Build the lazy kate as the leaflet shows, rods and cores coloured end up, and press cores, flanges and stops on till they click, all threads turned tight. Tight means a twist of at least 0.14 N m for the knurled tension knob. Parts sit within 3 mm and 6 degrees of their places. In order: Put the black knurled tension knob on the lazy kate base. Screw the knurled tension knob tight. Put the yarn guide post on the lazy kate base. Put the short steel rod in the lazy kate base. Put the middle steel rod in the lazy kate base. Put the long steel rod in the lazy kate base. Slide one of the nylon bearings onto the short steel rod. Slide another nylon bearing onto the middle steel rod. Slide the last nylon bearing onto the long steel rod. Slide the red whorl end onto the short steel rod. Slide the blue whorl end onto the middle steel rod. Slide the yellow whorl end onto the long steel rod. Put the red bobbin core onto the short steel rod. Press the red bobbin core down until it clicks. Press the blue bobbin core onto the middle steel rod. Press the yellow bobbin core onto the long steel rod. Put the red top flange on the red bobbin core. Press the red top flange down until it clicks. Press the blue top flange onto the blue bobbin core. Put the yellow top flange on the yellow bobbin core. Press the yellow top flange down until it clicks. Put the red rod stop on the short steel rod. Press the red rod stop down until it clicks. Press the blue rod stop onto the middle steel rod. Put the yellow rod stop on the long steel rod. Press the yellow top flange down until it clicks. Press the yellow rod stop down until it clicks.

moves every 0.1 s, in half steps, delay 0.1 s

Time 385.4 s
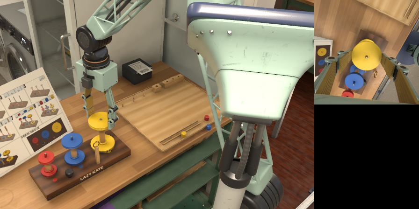C538 R455707493500600500582500443094e524544437

R500512500
hold
hold
hold
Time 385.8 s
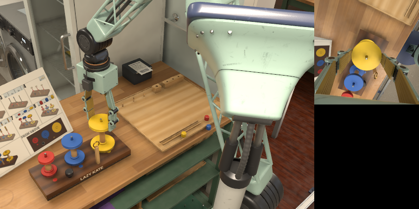C538 R455708493500600500582500443094e524545438

hold
R500506500
R500510500
R500514500
R500518500
hold
R500516500
R498510500
R498504498
R498504498
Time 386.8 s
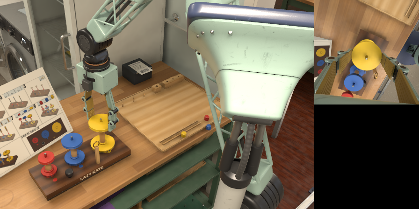C538 R455708493500600500582500443094e523545438

hold
hold
R500504498498500500512
hold
hold
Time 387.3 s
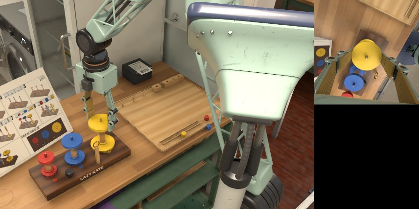C538 R455708492500600500582500443094e523545438

R500504500
hold
hold
hold
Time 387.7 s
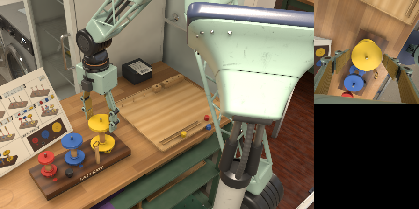C538 R455709492500600499582500443106e523545438

hold
R500488500
R500476500
R500472500
R500480502
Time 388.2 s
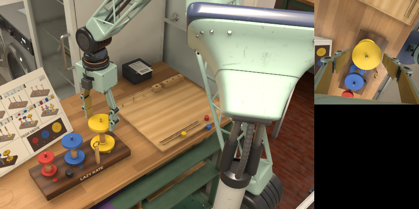C538 R455705492500600500582500443106e525544436

R500490502
hold
hold
R500500500502500500460
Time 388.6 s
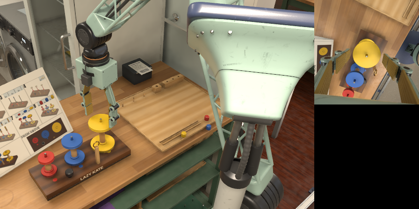C538 R455704493500600499582500443106e526544436

R500500500502500500460
R500500498500500500460
R500500500500500500460
R500500500500500500460
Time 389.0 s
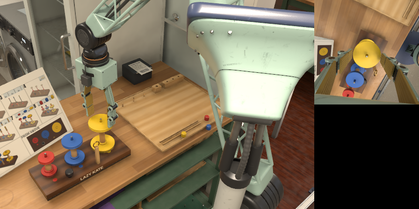C538 R455704493500600500582500443079e526543436

R500500500500500500460
R500500500500500500466
R500500500
hold
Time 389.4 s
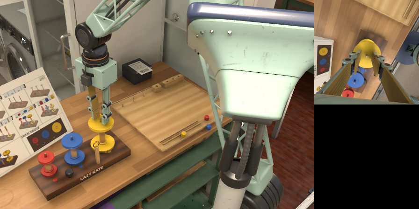C538 R455703493500600500582500443023e526543436

hold
hold
R500504500
R500508500
